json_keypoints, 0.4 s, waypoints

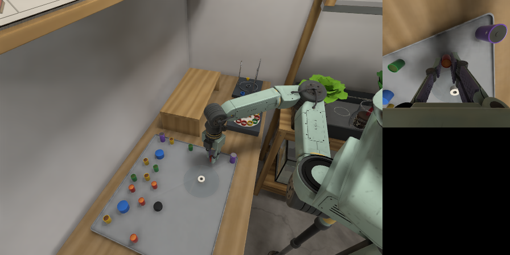R 597 -18 40, 0 0 -100, -100 -1 0, 20. Base. Camera 295 427 762, 49 -51 -71, -74 -67 -3
{"arm": {"points": [596.6, -17.7, 160.2, 616.8, -17.5, 40.2, 576.3, -17.8, 40.3]}, "base": [0.0, 0.0, 0.000]}

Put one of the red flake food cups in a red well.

{"arm": {"points": [596.4, -17.6, 172.2, 614.6, -17.5, 52.2, 578.4, -17.8, 52.2]}, "base": [-0.2, -0.3, 0.000]}
